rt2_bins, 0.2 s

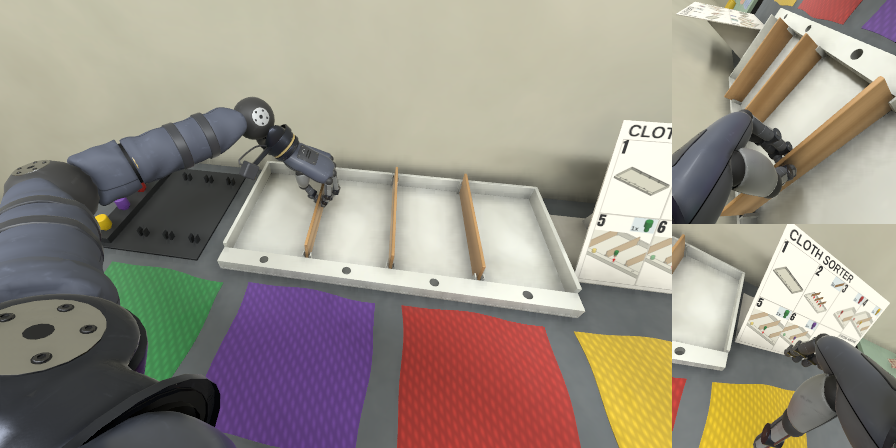R 526 -246 189, 0 0 -100, 100 0 0, 96, tips 15 -12 123, 21 106 124, 4 106 125, -13 107 122, -28 104 102. L 548 352 54, 19 4 -98, -35 94 -3, 0, tips 15 -40 123, 23 -54 125, 6 -54 124, -10 -43 56, -22 -42 51. Base. Head 32 46. Camera 118 42 520, 59 37 -72, 53 -85 0

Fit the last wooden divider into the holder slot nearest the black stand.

0 128 128 128 128 128 128 0 128 128 128 128 128 128 128 128 128 128 128 128 128 128 128 128 128 125 128 128 128 255 128 128 128 128 128 128 128 128 128 128 128 128 128 128 128 128 128 128 128 128
